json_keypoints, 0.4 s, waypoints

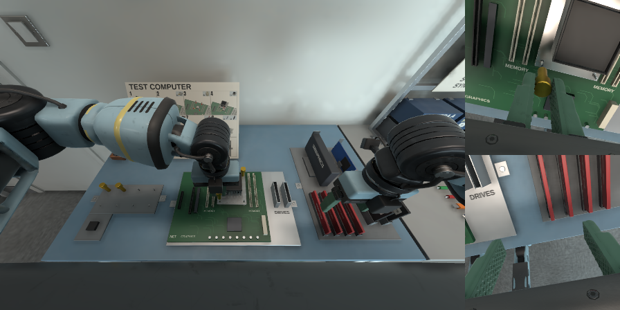R 326 -271 158, 0 0 -100, 1 -100 0, 84. L 392 41 104, 0 0 -100, 3 -100 0, 17. Base. Head 0 50. Camera 181 0 525, 64 0 -77, 0 -100 0
{"right": {"points": [326.1, -270.8, 277.8, 325.8, -219.3, 157.6, 327.1, -323.1, 158.0]}, "left": {"points": [392.2, 40.2, 223.7, 392.3, 22.1, 103.7, 391.1, 59.5, 103.8]}, "base": [0.0, 0.0, 0.000], "head": [0.000, 0.874]}

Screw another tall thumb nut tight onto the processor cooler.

{"right": {"points": [326.1, -270.6, 277.8, 325.7, -219.1, 157.6, 327.0, -322.9, 158.0]}, "left": {"points": [392.8, 41.1, 218.4, 392.9, 31.3, 98.4, 392.3, 51.3, 98.4]}, "head": [0.002, 0.874]}
